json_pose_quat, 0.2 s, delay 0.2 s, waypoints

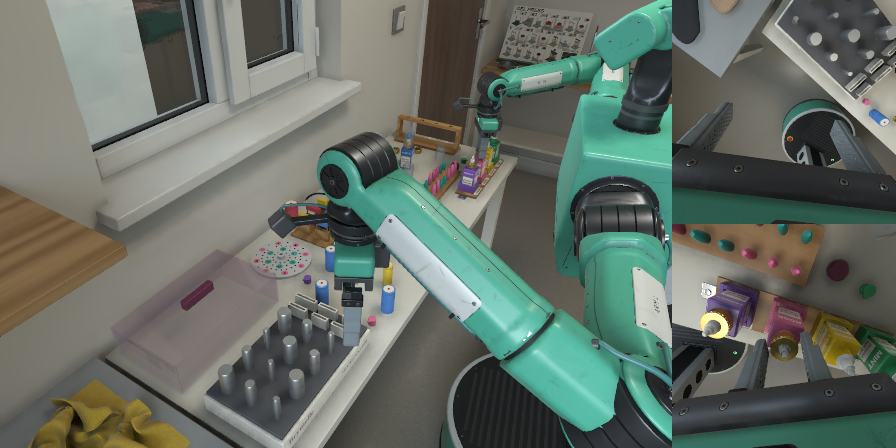R 356 -448 106, 0 1 -100, 31 -95 -1, 36. L 420 555 315, 1 2 -100, 35 -94 -1, 110. Base. Camera 255 1016 783, 31 -77 -56, -93 -38 0
{"right": {"position": [0.356, -0.448, 0.106], "rotation": [0.006, -0.987, -0.159, -0.001], "gripper": 0.036}, "left": {"position": [0.420, 0.555, 0.315], "rotation": [0.007, -0.984, -0.176, -0.007], "gripper": 0.110}, "base": [0.000, 0.000, 0.000]}

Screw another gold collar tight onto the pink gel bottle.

{"right": {"position": [0.357, -0.449, 0.107], "gripper": 0.000}, "left": {"rotation": [0.003, -0.984, -0.176, -0.007]}}
